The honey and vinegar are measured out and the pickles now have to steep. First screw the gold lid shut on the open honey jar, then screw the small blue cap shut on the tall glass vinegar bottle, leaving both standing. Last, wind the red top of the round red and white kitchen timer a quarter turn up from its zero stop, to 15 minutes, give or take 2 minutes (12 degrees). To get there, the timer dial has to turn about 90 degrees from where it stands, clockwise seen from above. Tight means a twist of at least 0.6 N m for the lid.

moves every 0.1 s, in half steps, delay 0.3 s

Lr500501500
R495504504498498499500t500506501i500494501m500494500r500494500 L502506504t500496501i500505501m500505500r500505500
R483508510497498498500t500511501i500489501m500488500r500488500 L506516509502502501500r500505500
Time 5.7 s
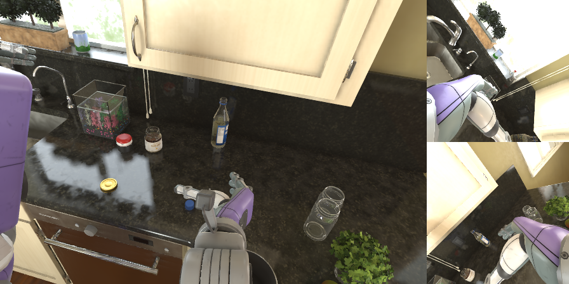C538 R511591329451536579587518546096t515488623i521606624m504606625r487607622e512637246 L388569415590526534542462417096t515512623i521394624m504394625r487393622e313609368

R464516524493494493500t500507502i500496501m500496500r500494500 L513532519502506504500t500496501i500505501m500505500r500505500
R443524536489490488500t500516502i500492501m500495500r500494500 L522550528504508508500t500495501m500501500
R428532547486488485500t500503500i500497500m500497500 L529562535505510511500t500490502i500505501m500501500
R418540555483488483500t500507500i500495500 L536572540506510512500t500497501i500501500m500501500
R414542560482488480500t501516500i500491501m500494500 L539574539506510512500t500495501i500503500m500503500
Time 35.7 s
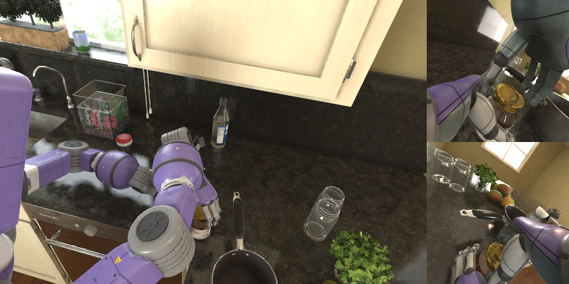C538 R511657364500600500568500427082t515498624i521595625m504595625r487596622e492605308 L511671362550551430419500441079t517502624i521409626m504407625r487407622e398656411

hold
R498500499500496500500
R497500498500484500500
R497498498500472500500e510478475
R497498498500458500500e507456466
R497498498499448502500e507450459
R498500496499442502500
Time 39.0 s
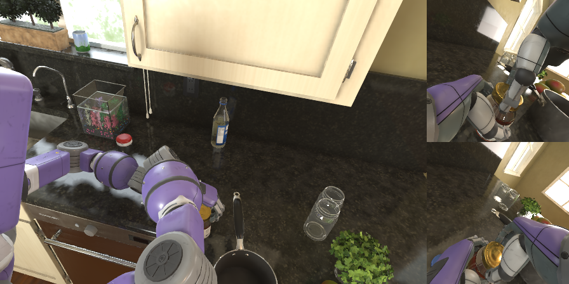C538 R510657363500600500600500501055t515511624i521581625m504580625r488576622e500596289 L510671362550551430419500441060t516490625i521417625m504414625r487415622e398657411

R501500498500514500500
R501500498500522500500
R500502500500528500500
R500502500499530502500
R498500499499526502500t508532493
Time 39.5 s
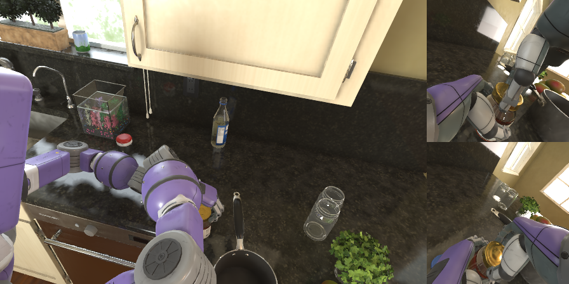C538 R510657363500600500600500499051t514513624i522580625m504580625r488574622e500596290 L510671362550551430419500441060t516490625i521417625m503414625r487415622e398657411

R500500497500520500500t511532493m499488497
R500500497500514500500
Rt514532493
hold
Rt516532492i496481496
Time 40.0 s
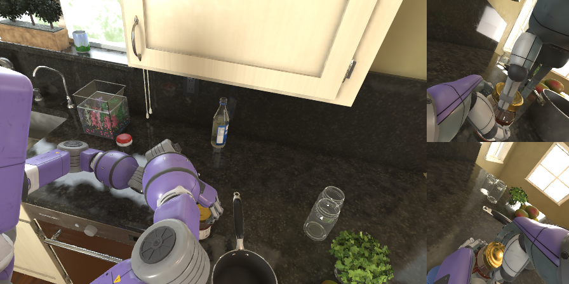C538 R510657363500600500597500475050t508514624i523579625m505580626r488573622e497597295 L510671361550551430418500442060t515490625i521417625m504414625r487415622e398656411

hold
R500500500500514500500t517532492
R500500500500524500500
R500500500502530501500t518533492
R501500498500528503500
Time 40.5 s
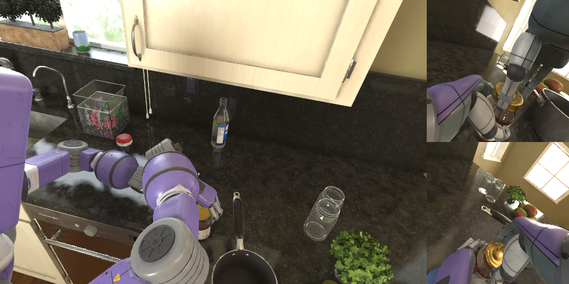C538 R510657363500600500596500474050t509514624i523579625m504580625r488573622e497597296 L510671361549551430418500443060t514490625i521417625m504414625r487414622e398656411

R502500501499518502500t520533492i496480496
R502500501500510500500 Lt505467494r501505499
Rt522533491
hold
Rt516526496i498485498m499491499
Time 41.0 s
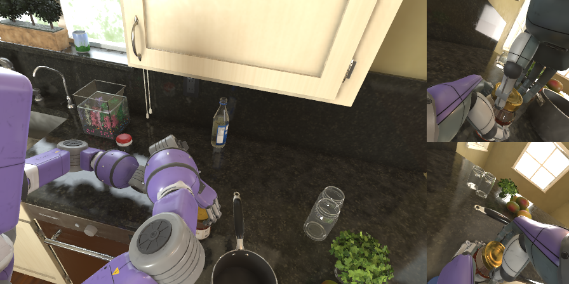C538 R510657362500600500590500457050t508514624i523579625m504579625r488573622e496598299 L510671362548551429418499443060t514490624i521417625m504413625r487414622e398656411

Rt506509500i499495500m500497500
Rt499500500i500501500m500501500r500501500
Rt500499500r500502500
Rt502499500i500502500m500502500r500503500
Rt502498500i500502500m500503500r500503500
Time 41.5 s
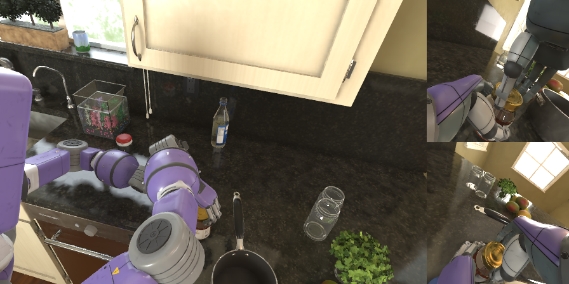C538 R510657362500600500590500457052t508512624i523579626m504580626r488573622e496598299 L510671362549551429418499443060t515490625i521417625m504413625r488414622e398656411

Rt503494500i499506500m500506500r500507500
Rt506489500i499511500m500510500r500514500
Rt506487500i499515500m500514500r500517500
Rt504487500i499513500m500516500r500519500
Rt504488500i499507500m500510500
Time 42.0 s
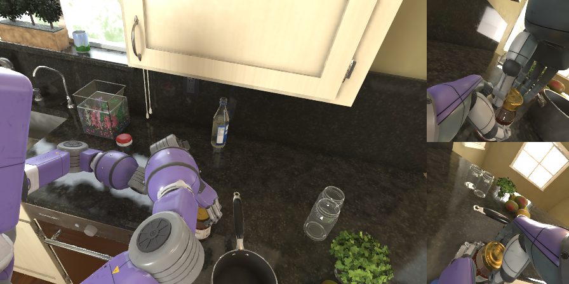C538 R510657363500600500589500455062t509507624i522585626m504585625r488579622e495598300 L510671362550551430419500442060t516490625i521417625m504414625r488415621e398657411

Rt504488499i500503500m500504500
R496500502t505487498i500501500
R496500502500500500500t505486497
Rt505486497
Rt504485496
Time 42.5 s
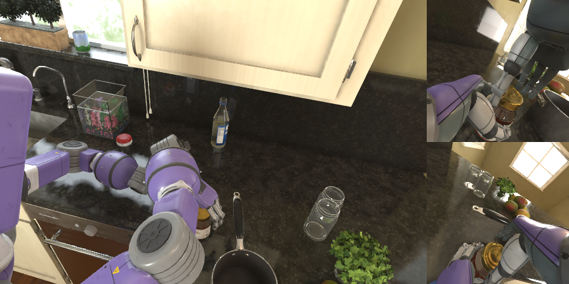C538 R510657362500600500589500455086t513499626i521600626m504601626r487601622e495598300 L510671362551551430419500441060t516490625i521417625m504414625r488415621e397657411

Rt504484496
Rt504484495
R495498504t504483495
R494488505t504483495
R494476505t504482494
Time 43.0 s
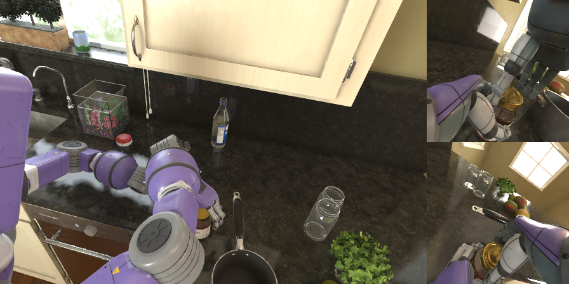C538 R511657362500600500589500454088t515497626i521601626m504601626r487601622e495598300 L510671362551551430419500441060t516490625i521417625m504414625r488415621e397657411

R495462504t503482494 L501492498
R493456503499496502500t501485495 L499484504
R496458502500486500500t498500500 L491474520502496501500
R498468503500476500500t497511504 L481466541502492501500
R497476505500464500500t497512504 L471460563502486501500e459462517
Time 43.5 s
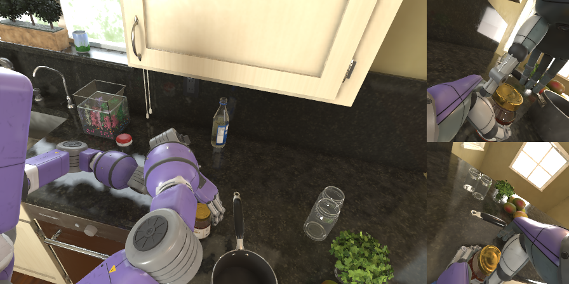C538 R510651363500600500589500455096t519481621i521601626m504601626r487601622e495596300 L510670362550551430419500441060t516490625i521417625m503414625r488415621e397657411

R493488507500456500500t498509503 L465462578502482501500t501467493m502511498r500505500e447460517
R493494507502454501500 L461468585502480501500e439466514
R494496508502454501500 L458474588500478503500e440468509
R494498508500452500500 L457476594503474502500e439468507
R494502508500452500500t500501500 L456480591503472502500e442468503
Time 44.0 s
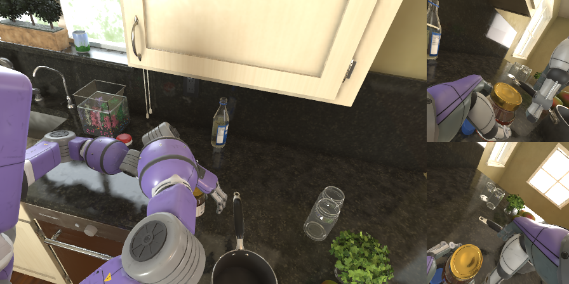C538 R509644364500600500599500484095t516491624i521601626m504601626r487601622e495591294 L504662378558552437426500432060t516490625i521417625m504414625r487415621e388649415

R494504508500452500500 L456484591502470501500
R494504505502452501500 L457488590502468501500
R494508505502450501500 L454496590500466503500
R493508507500450500500 L454500590500464503500
R493506510500452500500 L456504588502462504500
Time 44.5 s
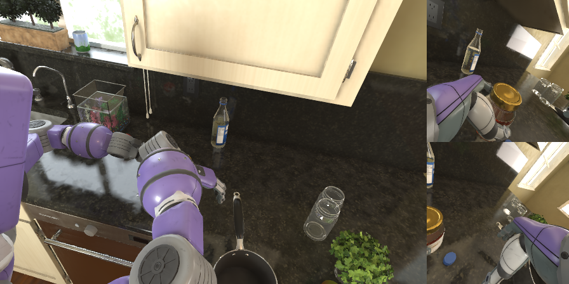C538 R507644366500600499597500524093t515493624i521601626m504601626r487601622e500592286 L493657401570554453444500417060t516490624i521417625m504414625r487415622e372641416

R494506508502452501500 L454508587502460504500
R494506505502450501500 L454512587502458501500
R492504504500450500500 L454516587502456501500
R493504507500452500500e511516481 L452522586500456503500
R495500507502458501500 L455526583500456503500
